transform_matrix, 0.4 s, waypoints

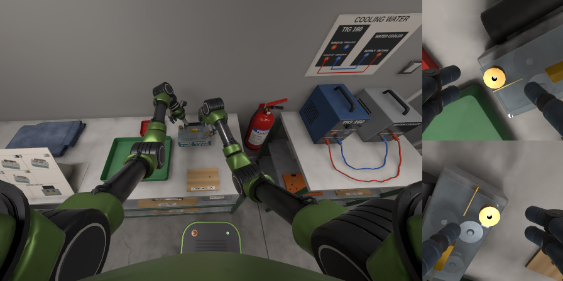R 649 22 993, -6 -5 -100, -79 -61 7, 66, tips 0 -42 145, 12 41 146, -12 41 147. L 696 190 986, 11 7 -99, -53 -84 -12, 66, tips 0 42 145, 12 -41 147, -12 -41 146. Base. Head 0 57. Camera 107 1 1719, 54 0 -84, 0 -100 0
right matrix: 0.607 -0.793 -0.056 0.649 -0.795 -0.605 -0.048 0.022 0.004 0.073 -0.997 0.993; gripper: 0.066; thumb: 0.000 -0.042 0.145; index: 0.012 0.041 0.146; middle: -0.012 0.041 0.147
left matrix: 0.844 -0.526 0.107 0.696 -0.534 -0.842 0.073 0.190 0.052 -0.119 -0.992 0.986; gripper: 0.066; thumb: 0.000 0.042 0.145; index: 0.012 -0.041 0.147; middle: -0.012 -0.041 0.146
base: 0.000 0.000 0.000
head: 0.001 0.996

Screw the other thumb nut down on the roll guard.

right matrix: 0.623 -0.743 0.245 0.627 -0.773 -0.632 0.051 -0.025 0.117 -0.221 -0.968 1.064; thumb: 0.000 -0.043 0.146; index: 0.012 0.042 0.146
left matrix: 0.839 -0.349 0.418 0.681 -0.408 -0.911 0.059 0.209 0.360 -0.221 -0.907 1.042; index: 0.012 -0.041 0.146; middle: -0.012 -0.041 0.147
head: -0.002 0.994
